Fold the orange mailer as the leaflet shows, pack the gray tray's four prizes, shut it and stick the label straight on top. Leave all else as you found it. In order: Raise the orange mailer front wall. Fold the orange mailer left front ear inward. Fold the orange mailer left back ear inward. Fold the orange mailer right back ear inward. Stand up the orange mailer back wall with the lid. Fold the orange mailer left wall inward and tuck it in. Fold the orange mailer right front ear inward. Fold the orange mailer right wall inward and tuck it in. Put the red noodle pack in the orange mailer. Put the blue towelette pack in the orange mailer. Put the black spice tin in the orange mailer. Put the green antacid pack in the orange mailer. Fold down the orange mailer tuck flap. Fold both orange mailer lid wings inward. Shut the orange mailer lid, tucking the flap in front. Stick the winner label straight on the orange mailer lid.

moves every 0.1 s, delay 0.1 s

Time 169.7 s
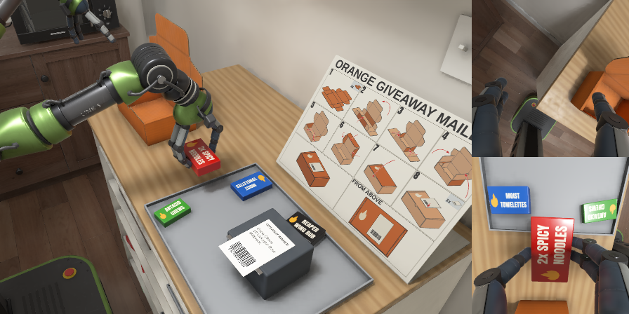C538 R478635425507599492423500436053t500466645i512537647m488534646e384599382 L390613541526595515587483454126t500576646i512426647m488426647e319599473

R468486554501485501500
R468487554501485500500
R468488555501485500500
R468489555501485500500
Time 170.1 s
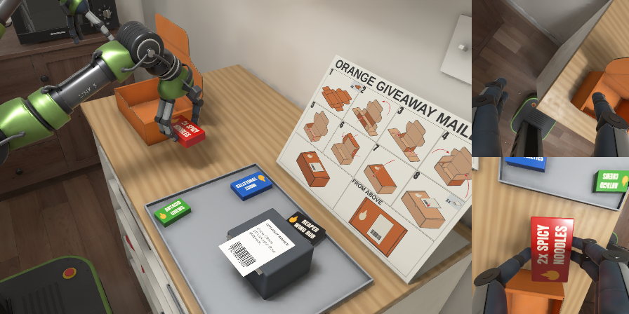C538 R466629447508599493437500422053t500466645i512537647m488534646e385598386 L390613541526595515587483454126t500576646i512426647m488426647e319599473

R468490555501485501500
R468491555501485501500
R468493556501485501500
R467495556500485500500
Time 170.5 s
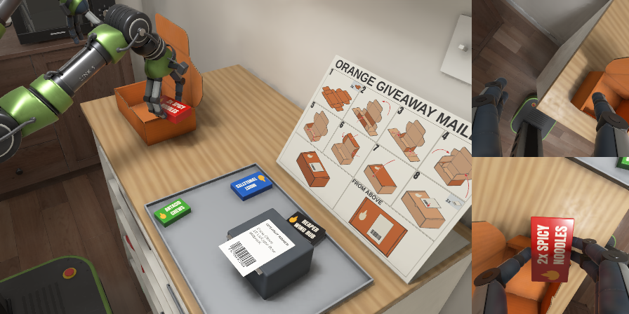C538 R456627464509599495451500413053t500466645i512537647m488534646e387598391 L390613541526595515587483454126t500576646i512426647m488426647e319599473

R467497555500485500500
R468499555501485500500
R468504554501485501500
R470511551501485501500
